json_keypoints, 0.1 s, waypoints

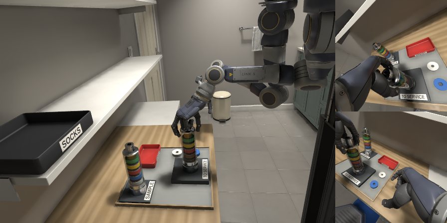R 374 -267 180, -9 41 -91, 98 21 0, 44, tips 15 7 125, 16 87 126, 6 44 74, -10 40 66, -21 39 60. L 423 -27 210, -1 -1 -100, -93 -36 1, 64, tips 15 -7 124, 24 -86 125, 6 -86 125, -10 -40 66, -21 -39 60. Base. Camera 346 735 632, 18 -90 -40, -98 -15 -10
{"right": {"points": [384.7, -316.4, 289.3, 342.9, -273.7, 180.4, 405.4, -260.3, 180.4], "thumb": [15.2, 6.5, 124.7], "index": [15.5, 87.2, 125.6], "middle": [6.2, 43.8, 74.2], "ring": [-9.8, 40.0, 66.2], "little": [-21.4, 39.1, 59.6]}, "left": {"points": [423.9, -26.3, 330.4, 383.9, -42.5, 210.9, 461.9, -12.3, 209.9], "thumb": [15.1, -7.3, 124.4], "index": [23.8, -85.9, 125.3], "middle": [6.1, -86.1, 125.1], "ring": [-9.9, -40.5, 66.0], "little": [-21.4, -38.8, 59.6]}, "base": [0.0, 0.0, 0.000]}

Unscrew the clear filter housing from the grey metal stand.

{"right": {"points": [385.6, -316.5, 289.0, 343.7, -273.8, 180.1, 406.3, -260.4, 180.1], "thumb": [15.3, 6.8, 124.6], "index": [15.6, 87.4, 125.6], "middle": [6.9, 43.8, 74.4], "ring": [-9.9, 40.1, 65.2], "little": [-20.9, 39.1, 59.0]}, "left": {"points": [424.7, -26.8, 330.8, 383.1, -18.9, 211.1, 464.6, -35.5, 210.6], "thumb": [15.0, -7.4, 124.4], "index": [23.8, -86.5, 125.3], "middle": [6.1, -85.9, 125.1], "ring": [-10.0, -40.4, 65.4], "little": [-21.1, -38.6, 59.0]}, "base": [-0.1, 0.1, 0.000]}
